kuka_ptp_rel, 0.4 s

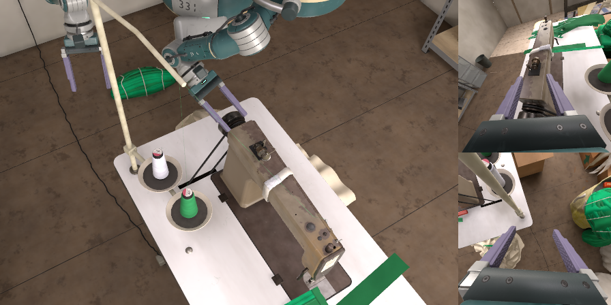R joints 31 64 -20 131 -108 95 26, 326 -237 327, 35 14 -93, 38 -92 0, 80. L joints 97 -2 -123 103 80 -114 -27, 322 161 307, 35 78 -52, 82 -52 -24, 50. Torso joints 672. Camera 1067 298 1268, -55 -11 -83, -24 97 4

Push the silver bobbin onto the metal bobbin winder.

END
